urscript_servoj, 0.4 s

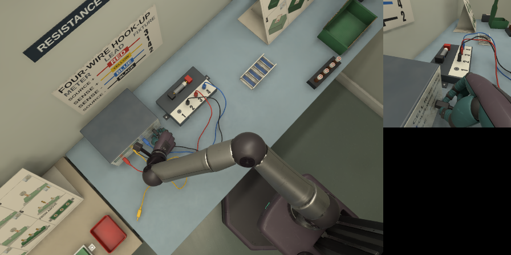R joints -10 62 38 75 92 -82 -2, 662 182 47, 59 -2 -80, -2 -100 0, 0, tips 15 37 123, 16 59 126, 7 45 62, -10 43 56, -22 41 51. Torso joints 676. Base. Camera 406 242 1160, 15 -16 -98, -72 -69 0
servoj([-0.1788, 1.0819, 0.6708, 1.3062, 1.6054, -1.4309, -0.0396])
rq_move(254)
set_thumb([0.015, 0.037, 0.123])
set_index([0.016, 0.059, 0.126])
set_middle([0.007, 0.045, 0.062])
set_ring([-0.010, 0.043, 0.056])
set_little([-0.022, 0.041, 0.051])
set_torso([0.676])
set_base([0.000, 0.000, 0.0000])

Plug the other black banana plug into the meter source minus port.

servoj([-0.1768, 1.0772, 0.6728, 1.3119, 1.6055, -1.4293, -0.0437])
rq_move(247)
set_thumb([0.015, 0.034, 0.124])
set_index([0.015, 0.062, 0.126])
set_ring([-0.010, 0.042, 0.056])
set_base([0.000, 0.000, 0.0001])
